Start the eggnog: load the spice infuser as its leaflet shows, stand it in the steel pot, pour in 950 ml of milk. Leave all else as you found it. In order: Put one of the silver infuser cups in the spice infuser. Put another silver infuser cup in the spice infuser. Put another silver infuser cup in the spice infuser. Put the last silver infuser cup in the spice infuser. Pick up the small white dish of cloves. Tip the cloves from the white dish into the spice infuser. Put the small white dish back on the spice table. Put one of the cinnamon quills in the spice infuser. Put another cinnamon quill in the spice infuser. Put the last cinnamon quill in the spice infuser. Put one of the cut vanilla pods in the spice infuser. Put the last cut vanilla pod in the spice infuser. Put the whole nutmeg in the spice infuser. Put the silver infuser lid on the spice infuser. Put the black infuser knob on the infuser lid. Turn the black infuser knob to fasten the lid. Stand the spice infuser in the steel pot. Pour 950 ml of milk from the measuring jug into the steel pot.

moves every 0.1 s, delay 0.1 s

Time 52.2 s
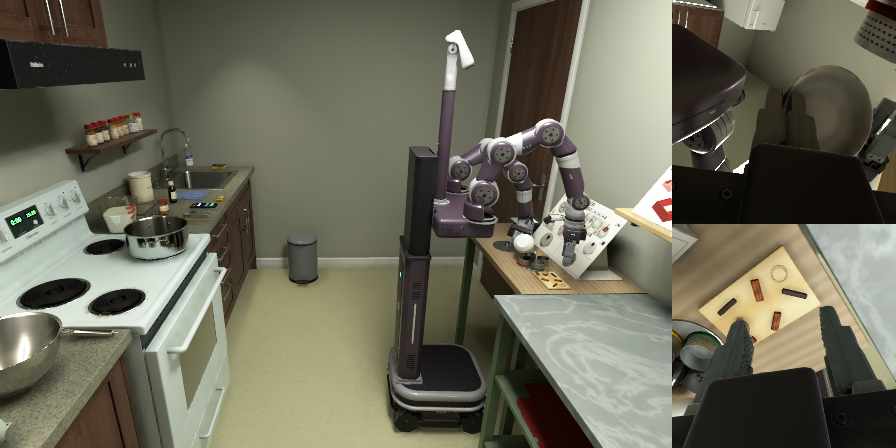C520 R721669611500600500459500409054e687551620 L698675672444503417581521446005e709610723

L502482506513496512500
L503482507513494511500
L504483508512494511500
L505483509511493512500
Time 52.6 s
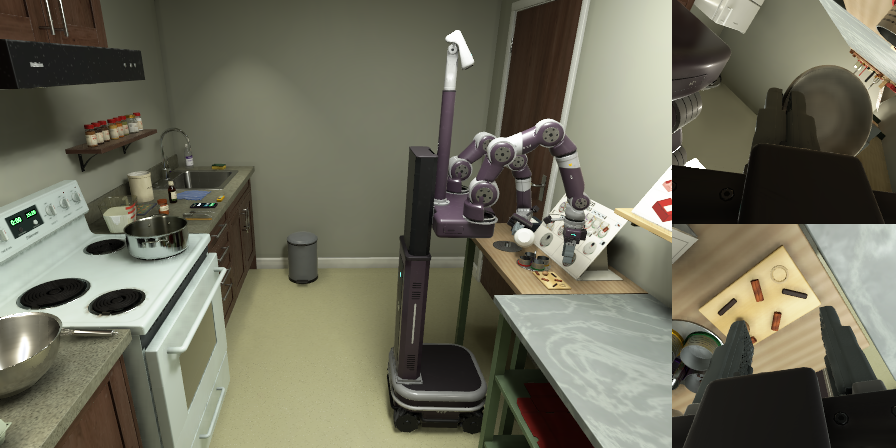C520 R721669611500600500459500409054e687551620 L700667675450512414579546460005e707597726

L506484510511492512500
L507486511511492511500
L508487512511491511500
L508487512510491512500
